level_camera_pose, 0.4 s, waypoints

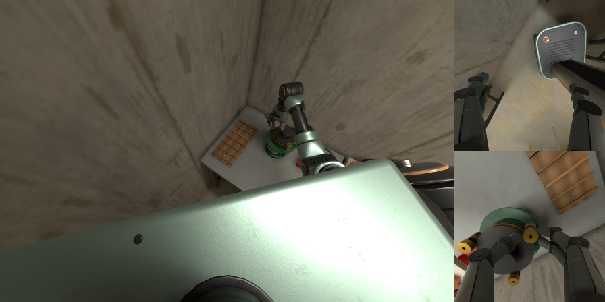R 251 666 465, 1 100 0, -39 1 92, 28, tips 0 -23 145, 12 22 146, -12 22 147. L -272 813 -107, 0 100 0, 100 0 -4, 126, tips 0 75 146, 12 -74 147, -12 -74 147. Base. Camera 867, 0 90 44, 100 0 0
R563666366501600500461501592028t500500500i500500500m500500500 L432703223500600500600500496126t500500500i500500500m500500500 B500500500

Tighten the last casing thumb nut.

R563666367501600500402501521028m500500499
